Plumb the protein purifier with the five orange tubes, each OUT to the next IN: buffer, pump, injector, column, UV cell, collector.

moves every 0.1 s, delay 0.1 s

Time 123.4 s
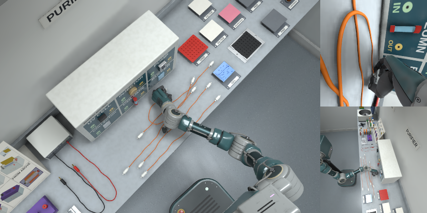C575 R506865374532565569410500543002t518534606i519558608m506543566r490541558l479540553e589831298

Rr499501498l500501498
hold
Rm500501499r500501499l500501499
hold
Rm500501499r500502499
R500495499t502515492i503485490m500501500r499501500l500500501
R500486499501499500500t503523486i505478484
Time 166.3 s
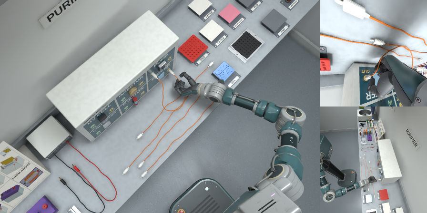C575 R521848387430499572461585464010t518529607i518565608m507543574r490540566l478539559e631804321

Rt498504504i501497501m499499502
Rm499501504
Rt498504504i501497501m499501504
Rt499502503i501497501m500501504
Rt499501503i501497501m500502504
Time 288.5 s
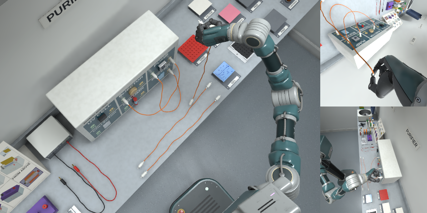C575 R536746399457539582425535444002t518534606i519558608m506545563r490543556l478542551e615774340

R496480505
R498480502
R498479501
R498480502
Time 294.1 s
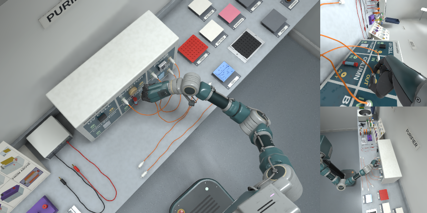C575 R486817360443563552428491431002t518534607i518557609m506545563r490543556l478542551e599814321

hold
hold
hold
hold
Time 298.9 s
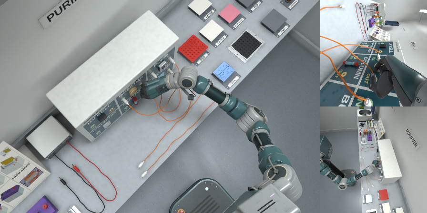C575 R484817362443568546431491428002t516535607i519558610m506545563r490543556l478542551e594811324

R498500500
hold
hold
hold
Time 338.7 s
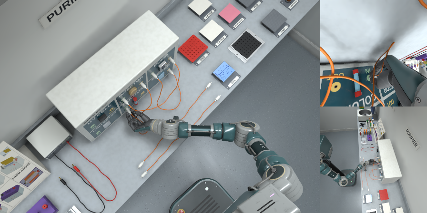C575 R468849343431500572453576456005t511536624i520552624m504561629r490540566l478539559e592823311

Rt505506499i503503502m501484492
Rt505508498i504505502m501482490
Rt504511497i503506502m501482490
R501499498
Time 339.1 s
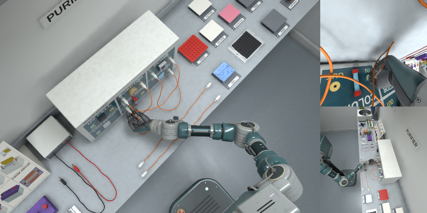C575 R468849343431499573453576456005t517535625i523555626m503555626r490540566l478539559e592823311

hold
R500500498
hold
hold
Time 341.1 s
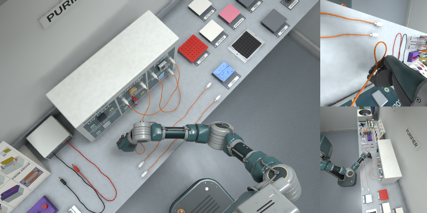C575 R462852314462576553480550416000t523541624i524558627m502550623r490540566l478539559e561815308

R498517495
R501512498
R501504499500500500500
hold
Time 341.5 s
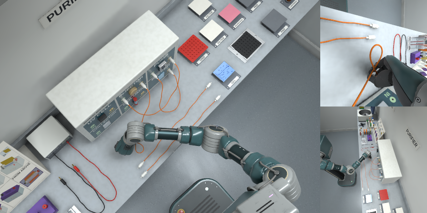C575 R460858311468582548482544412000t523541624i524558627m502550623r490540566l478539559e557814305

hold
hold
hold
hold
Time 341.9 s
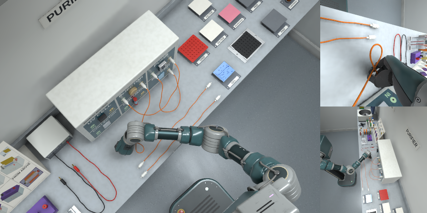C575 R460858311468582547482544412000t523541624i524558627m502550623r490540566l478539559e557814305

hold
hold
R500500499
R500500500
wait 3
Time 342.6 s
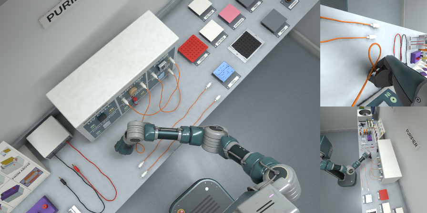C575 R460858311468582547482544412000t523541624i524558627m502550623r490540566l478539559e557814305

R500502498
R500504498
R501504497
R502504497t491496500i497496498m502506503
Rt488493501m501510504
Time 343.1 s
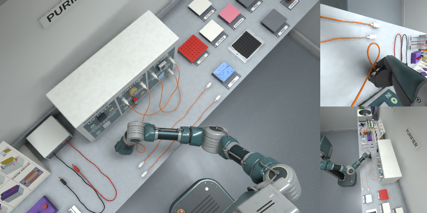C575 R460859310468582547482544412000t523540624i524558627m502550623r490540566l478539559e557815305

Rt485491501m501513505
Rt487495499m504508503
Rt495500499m504500500
Rt504505500m501494498
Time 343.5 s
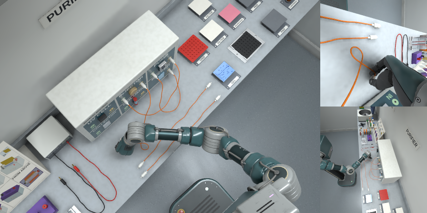C575 R460860311468582547482544412011t509532625i521554625m504563628r490540566l478539559e557815305

Rt507505500m498492497
Rt506504500
Rt503502500m499497499
Rt502501500
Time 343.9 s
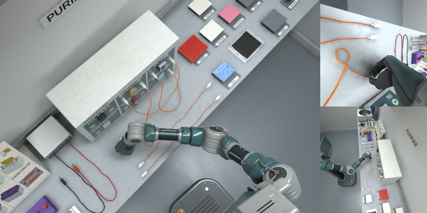C575 R461860310468582547482544412003t514537624i521554625m504555626r490540566l478539559e557815305

Rt501501500
hold
hold
hold
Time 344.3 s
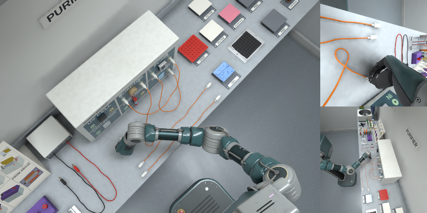C575 R461860310468582547482544412002t515538624i521554625m504554625r490540566l478539559e557815305

hold
hold
hold
R500490497t501482500i497528502m501487480
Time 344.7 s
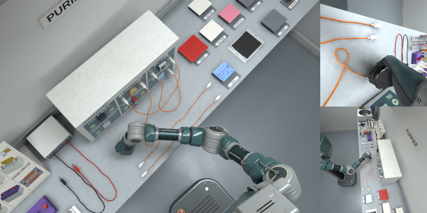C575 R461860310468582547482544412001t515538624i521554625m504554625r490540566l478539559e557815305

R499481495498499502500t501477494i494533496m502487453
R498482497495496506500t501481485i494525491m502493453
R497489501492493509500t500490483i497504482m501503472
R497494504490492511500t500498487i500493485
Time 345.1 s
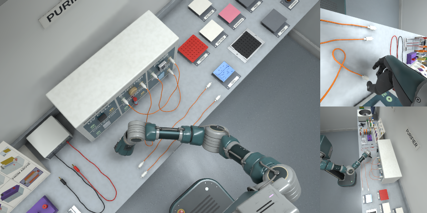C575 R460854309462582542483538409029t516519615i515583620m506542578r490540566l478539559e559815306

R496497504489492512500t500505494i501491491
R497499505490492513500t501509498i502490497
R498499504490492513500t500504500i501495500
R500500504490492512500t500501500i501495500
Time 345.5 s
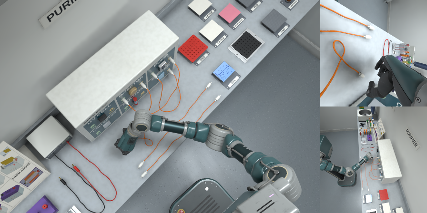C575 R458853311443579523490521403020t517523606i517571608m506544574r490540566l478539559e564817307

R500501505490492512500i500497500
R500503505490492512500t500501500
R501506505490492512500t501503500
R501512503493495509500t500502499i500498499
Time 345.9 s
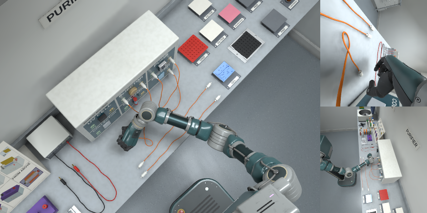C575 R457853313428569504499505400017t517523606i517568608m506544574r490540566l478539559e564818306

R501516500497497504500t500501500i500499500
R500511498t500501500i500498500
R500503499500500500500t500505499i501495499m500500497r500500497l501501498
R500500499t500501500i500501500m500500501r500499500l501500500
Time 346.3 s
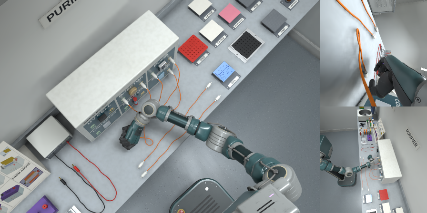C575 R457858314424565497503500400015t517525606i517567607m506543574r490540566l478539559e563818305

Rm500500501r500500501
hold
Rl500500501
hold
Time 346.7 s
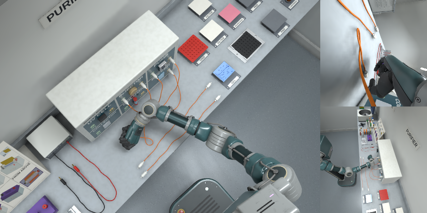C575 R457858314424565498503500400014t517526606i517568607m506543574r490540566l479539559e563818305

hold
hold
R502506501501499501500
R504513502
R504516501500499501500
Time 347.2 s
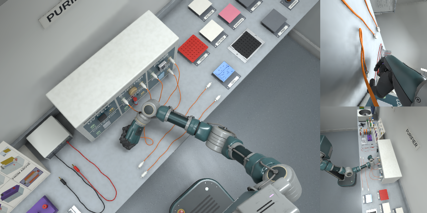C575 R458861314423564497504501400014t517526606i517568607m506543574r490540566l479539560e563819305

R502514500
R501508499
hold
hold
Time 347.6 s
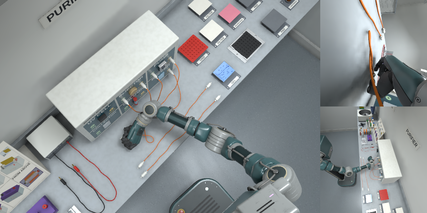C575 R458865315423563497504500400014t517526606i517568607m506543574r490540566l479539560e563819304

hold
hold
hold
hold
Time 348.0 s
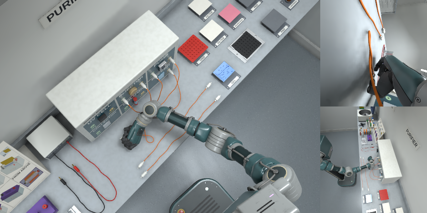C575 R458865315423563497504500400014t517526606i517568607m506543574r490540566l479539560e563819304

hold
R500500500t500505500i500495500
R501501502
hold
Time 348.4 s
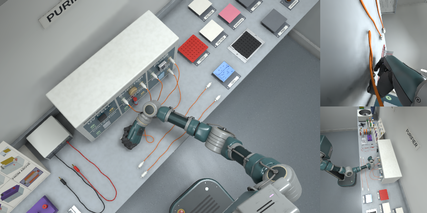C575 R458865315423563497504500400011t517529606i517565608m506543574r490540566l479539560e563819304

Rt501502500i501495500
Ri501495500
Rt500501500i500495500
Rt500503500i500495500
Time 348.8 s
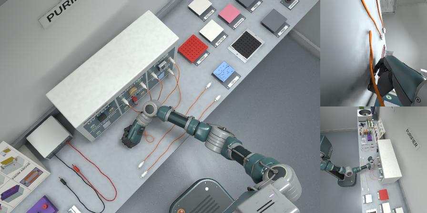C575 R458865316423563497504500400005t518532606i518559608m506543574r490540566l479539560e562818304

Rt500501500i500499500
Rt501502498i501497498m500500499r500500499l500500499
Rt501506496i502494495m500500497r500500497l500500497
Rt501508496i502491495l501500497
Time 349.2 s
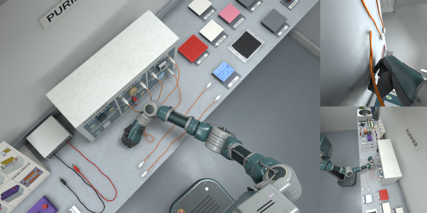C575 R458865316423563497504500400003t518533605i519558608m506543573r490540565l479539559e562818304

Rm500500497r500500497
Rt500508497i501490495m500500497r500500497l501501497
Rm500500497r500500497
Rm500500497r500500497l500500498
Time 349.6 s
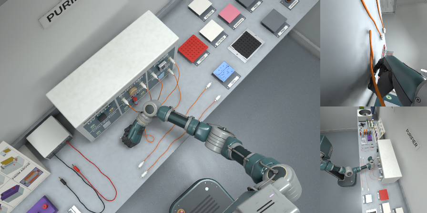C575 R458865316423563497504500400002t518534606i518558608m506544569r490540561l479540555e562818304

Rm500500497r500500497l500500498
hold
Rm500500497r500501497l500501498
R500497498501500500500t501511495i503488493
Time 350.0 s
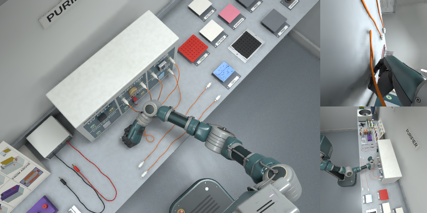C575 R458865316423563497504500400002t518534606i518558608m506544566r490540559l479540553e562818304

R500489498t502519489i505481486m500501498l500501499
R501480498503502499500t503524485i504476481r499502499l500501499
R504472498509507497500m500501499
R509470497515513495500i505476482m500501499l500501499
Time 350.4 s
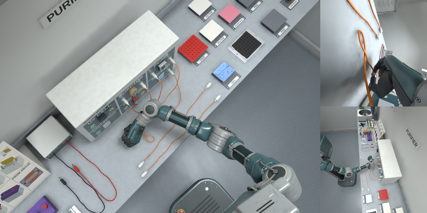C575 R459858316424565505500507400002t518534606i519558609m506545564r490542557l478541551e567820306

R513476498519517493500t502520488i504480485r500501499
R514484500520518493500t503522486i505478483m500500499
R514489503521518493500t503523485i506477482
R515492505522519493500
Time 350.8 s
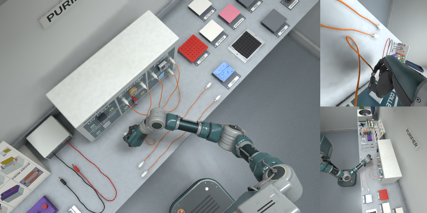C575 R466850318437565542477536410002t518534607i518558609m506545563r490543556l478542551e578823308

R514494509522519493500
R513497513522519493500t503524484i506476481
R511500521522519492500t503525482i506475479
R508503528521519492500
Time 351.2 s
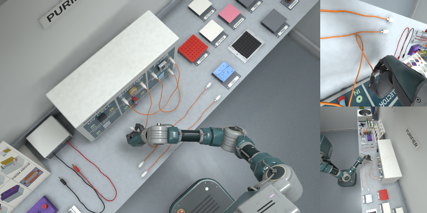C575 R472849325461552576460565436002t518534607i518558609m506545562r490543556l478542551e577824306

R499504533518516494500
R490504534513511495500t503525483
R485502528507506497500
R485500519
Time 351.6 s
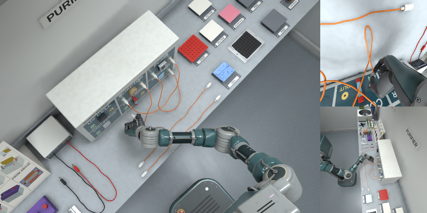C575 R471850339479538590456578456002t519534607i519558609m506545562r490543556l478542551e571821306

R491499509
hold
hold
hold
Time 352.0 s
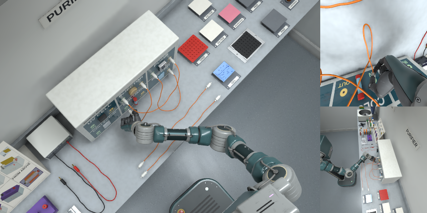C575 R468849342479537590455579457002t519534607i519558609m506545562r490543556l478542551e566819307

hold
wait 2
R498499501499501498500
R495499503497501497500
R494499503497501497500
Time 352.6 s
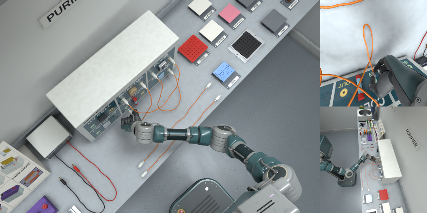C575 R467849343481539590456579457002t519534607i519558609m506545562r490543556l478542551e564817307

R495499503498501498500
R496499503
R497499501
R498499501
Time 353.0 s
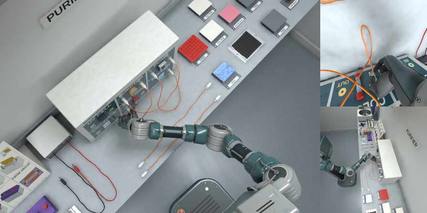C575 R465850345483542589458579455002t519534607i519558609m506545562r490543556l478542551e561816307

R498499501
hold
hold
hold
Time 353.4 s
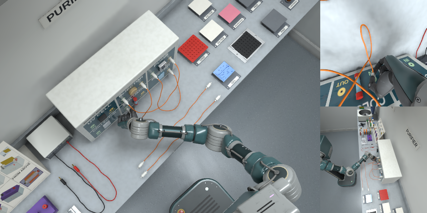C575 R465850345482542589458579455002t519534607i519558609m506545562r490543556l478542551e561816307

hold
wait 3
R496498505
R493498508
R494498507t500525484i506475479
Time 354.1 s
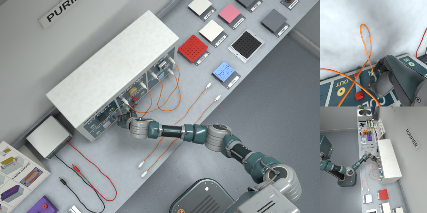C575 R464849346482542589458579455002t521534606i519558608m506545562r490543556l478542551e560815307

R496498506500500500500
hold
hold
R499499502
R501499501
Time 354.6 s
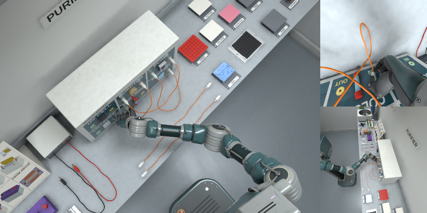C575 R463849346482543589458579454002t521534607i518558608m506545562r490543556l478542551e559814307

R501499500
hold
hold
hold
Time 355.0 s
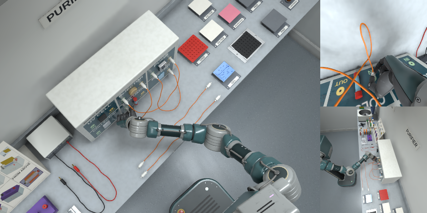C575 R464850346482542589458579454002t520534607i518558608m506545562r490543556l478542551e560815307

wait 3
R501499500t499514493i503486491
Rt500500499i500499500
R501500499t500499500i500501500
R501500499t500498500i500502500
R503500498t500497500i500502500
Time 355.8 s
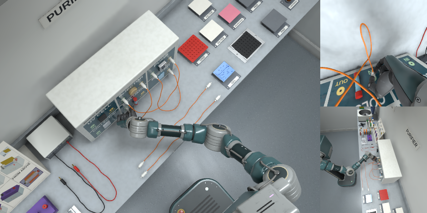C575 R464850346482542589458579454004t520533607i518559609m506545562r490543556l478542551e560815307

R505500496501499501500t500497500i499503500
R508500493504494504500t499496500i499506499m500499504r500498504l500499503
R511500491507488508500t498498500i499504499m500499506r500499503e532516502
R513501491510484511500m500500506r500498507l501498506
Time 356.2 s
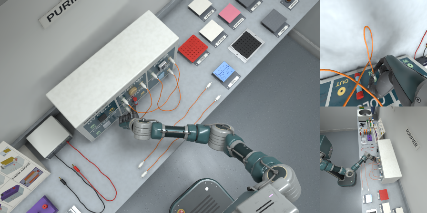C575 R466849345475538589458579455010t520529607i518564608m506544565r490542558l478541552e564817308

R513501491512481513500t498501500m500500506l500499504
R512501490512479514500m500500506r500500504l500500503
R511501490512479515500r500500502l500500502
R509501492511482513500r500500502
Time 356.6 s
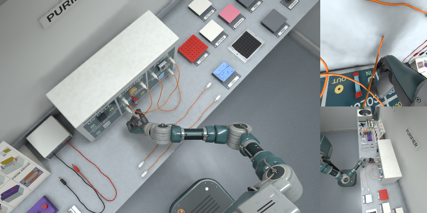C575 R471849340442512581454577456010t518529607i517565608m506544573r490541564l478540557e589823310

R507500494509486510500m500500501
R503500496505491506500l501500501
Rr500500501
hold
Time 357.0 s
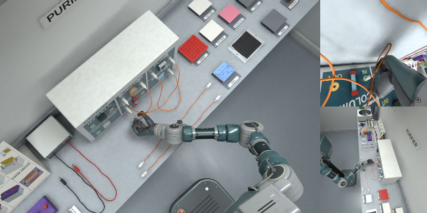C575 R472849339431499572453576456010t518530607i517565608m506544574r490541565l479540559e597823311

Rl500499501
Rt498504504i501497501m499497499
Rm499500504
Rt498504504
Rt499502504i501497501m500501504
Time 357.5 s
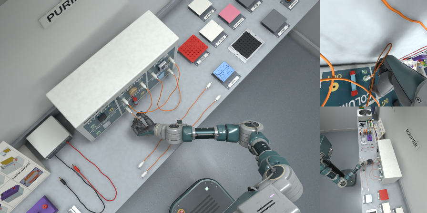C575 R472849339431499572453576456005t516533610i518562609m506542576r490541566l479539560e596823312

Rt499501503i501497501m500501504
Rt498499503i501497501m500502504
Rt498499503i501497501m500502504
Rt498498503i501497501m500502504
